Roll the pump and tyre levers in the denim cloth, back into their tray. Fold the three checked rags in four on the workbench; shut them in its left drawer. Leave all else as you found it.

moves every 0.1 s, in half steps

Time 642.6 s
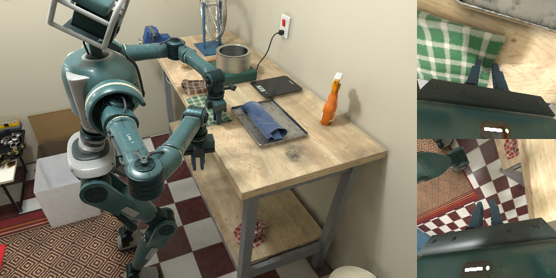C538 R487690451500600500599500517016e461632380 L507694529505600507535505406026e460634586

hold
L500504500501500499495
hold
L500506500500500500495
hold
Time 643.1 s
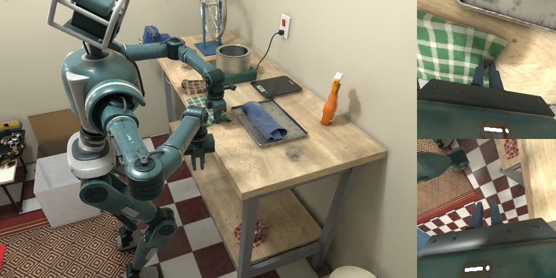C538 R487690451500600500599500517016e461632380 L507694529505600508535506406011e460634586

L499506499500500500497
hold
L501506499500500500497
hold
L500506500
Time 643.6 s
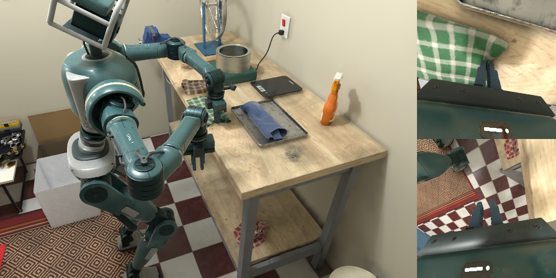C538 R487690451500600500599500517016e461632380 L507694529505600509535506406005e461634586

hold
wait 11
L500502500497500500500
L499496501
L498486504493500498500
L497476506490500496500
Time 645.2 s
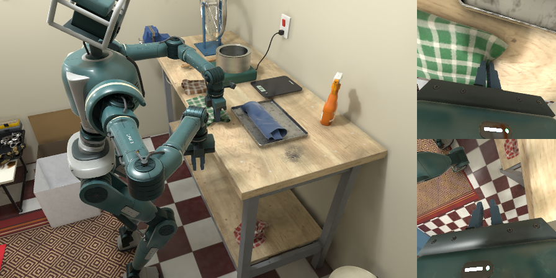C538 R487690451500600500599500517016e461632380 L506693530505600506535504406005e460634588

L497470508490500496500
L497468508489500497500
L497470511487500495500
L495470515487500495500
L493472518485500495500
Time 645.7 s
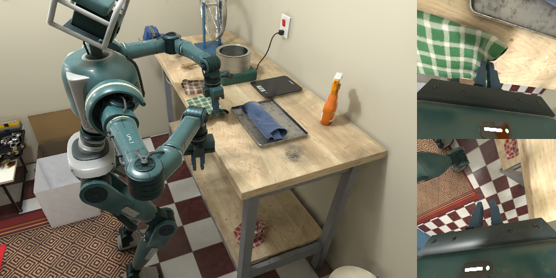C538 R487690451500600500599500517016e461632380 L505683533510599493534490407005e456632596

L493474518482500493500
L491478520482500493500
L491480522483500494500
L492482524483500494500
L491484525482500495500
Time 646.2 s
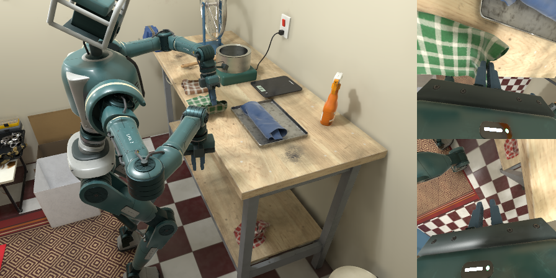C538 R487690451500600501599500517016e461632380 L503677539517596477533472410005e447633609

L490486527482500495500
L491488525482500493500
L491490525482500493500
L490490527482500493500
L488492528480500494500
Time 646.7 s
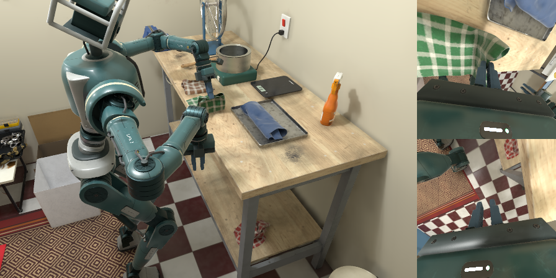C538 R487690451500600501599500517016e461632380 L500674547523589460531455416005e435637619

L488494528480500494500
L489498529482500493500
L491500528483500494500
L491502528485500495500
L489504529486500494500
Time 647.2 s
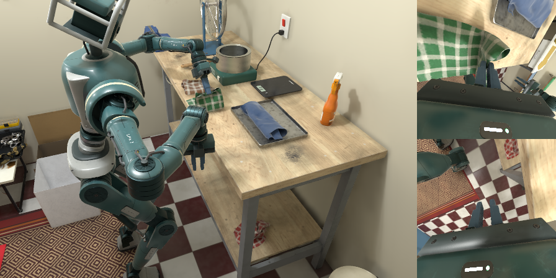C538 R487690451500600501599500517016e461632380 L497674555527580446528440425005e423642627

L489506529487500495500
L488508528489502497500
L488510528489500497500
L490512527487500495500
L490514527490500496500
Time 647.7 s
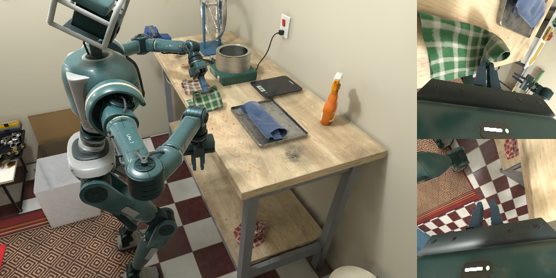C538 R487690451500600500599500517016e461632380 L494677563530572438525431432005e412646630

L491516528492500497500
L490520527497500500500
L491524525503500500500
L491526525506500503500
L492526521506500503500
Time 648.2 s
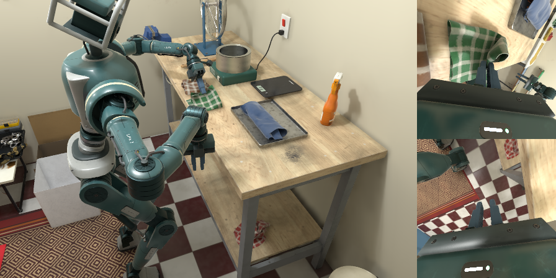C538 R487690451500600500599500517016e461632380 L492683570530572438525431432005e405647632

L493528518508500503500
L494528514508500503500e499494501
L496520510507500502500
L498510507504500502500
L500506503
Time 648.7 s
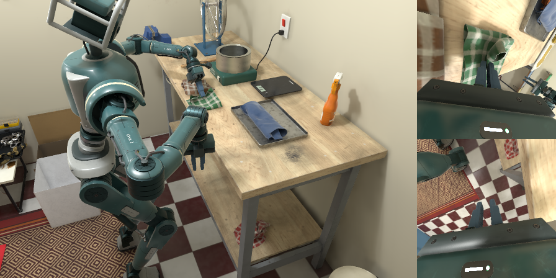C538 R487690451500600500599500517016e461632380 L491688573529576442526436428005e405647632

L500502500
hold
hold
L499502501503500500500
L498504504504500502500
L498506504504500502500
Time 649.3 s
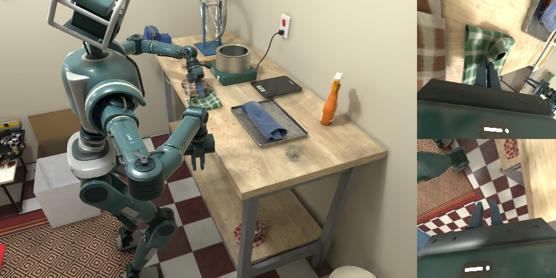C538 R487690451500600500599500517016e461632380 L490689573528578444527437427005e405647632

L500506503504500502500
L499504501
hold
hold
hold
L500500500500500500511
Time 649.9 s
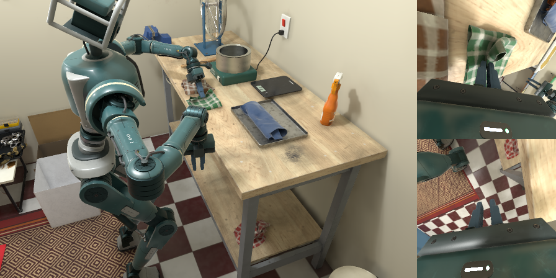C538 R487690451500600500599500517016e461632380 L490690574528579445527439426005e405647632

hold
hold
hold
L500498503
hold
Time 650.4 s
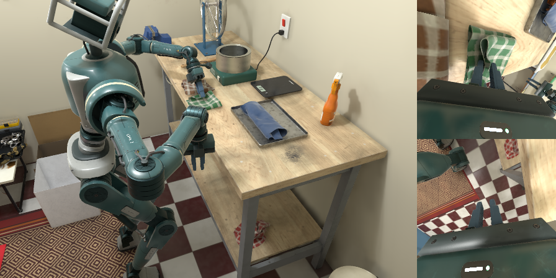C538 R487690451500600500599500517016e461632380 L490689574528579445527439426016e405647632

L500498503
hold
L499500501
hold
L500500500
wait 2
L500500503
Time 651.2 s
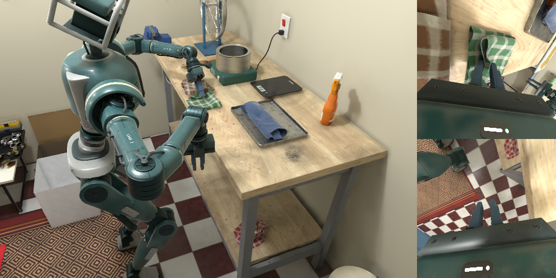C538 R487690451500600500599500517016e461632380 L490689574528579445527439426016e405647632

L498498504
L497498508501500501500
L494498511
L494496514503500500500
L494496514503500500500
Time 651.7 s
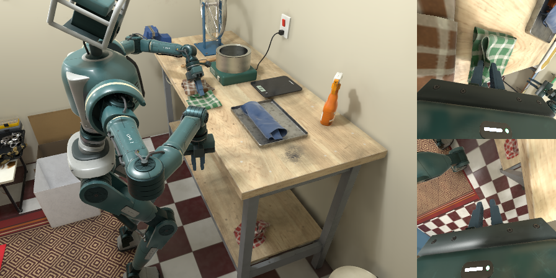C538 R487690451500600500599500517016e461632380 L489689577527580446527440425016e403646633

L495494515504500502500
L494492517
L491486517506500503500
L488478517510500504500
L488474517511500503500
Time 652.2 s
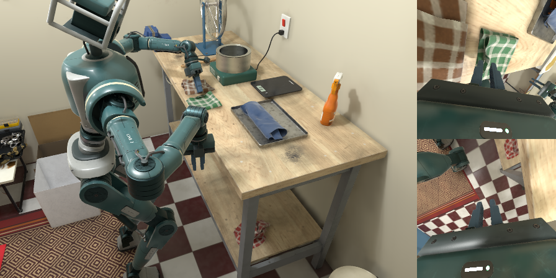C538 R487690451500600500599500517016e461632380 L487686581526582450528444423016e402643633

L488474517511500503500
L488476517510500504500
L490478513510500504500
L493484510
L497490506504500502500
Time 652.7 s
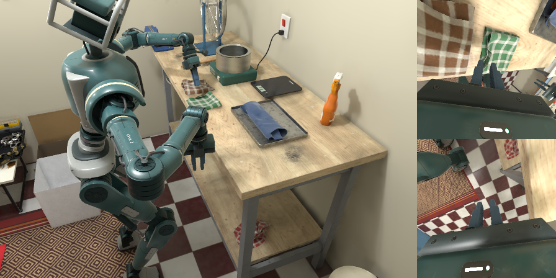C538 R487690451500600500599500517016e461632380 L484679585523588458530452418016e401640634

L499496501
hold
hold
hold
L496500501500496503521
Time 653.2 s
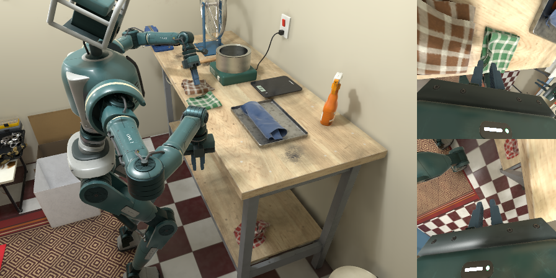C538 R487690451500600500599500517016e461632380 L484678585523588459531454417017e401640634

L491500503500492503500
L486500505501484504500
L479500507501476507500
L474498508501470510500
L472498508503468511500
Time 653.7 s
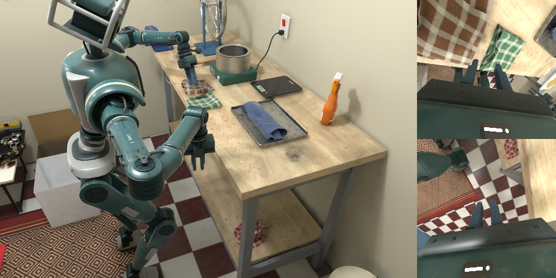C538 R487690451500600500599500517016e461632380 L478678587525590465551457425037e396638635

L470498509503468511500
L470498509503468511500
L472500508503468511500
L472500508501466510500
L470500509501466510500
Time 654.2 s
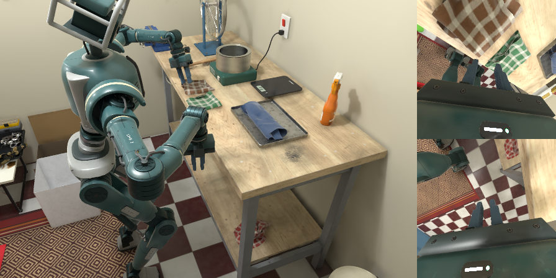C538 R487690451500600500599500517016e461632380 L470678590525594475576465445037e389636635

L469498508503468511500
L469500508503468511500
L470502509503468511500
L469504508503468511500
L470504506503466511500
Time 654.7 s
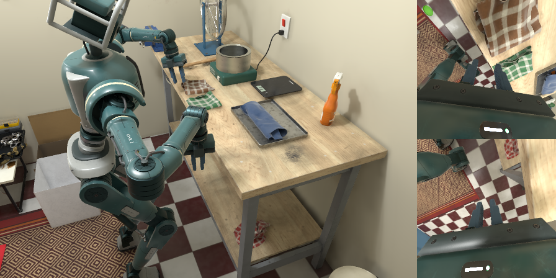C538 R487690451500600500599500517016e461632380 L461678592521597485592475471037e384635635

L467506506503466511500
L463510508501468510500
L460514508501468510500
L462514506503468511500
L462516506503468511500
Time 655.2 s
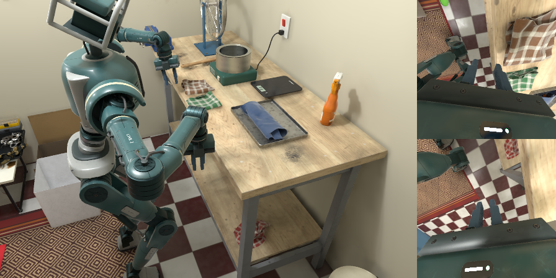C538 R487690451500600500599500517016e461632380 L452681594516598492599484499037e378634635

L462518506503466511500
L462518506503466511500
L462518506503468511500
L460520505503468511500
L462518506503468511500
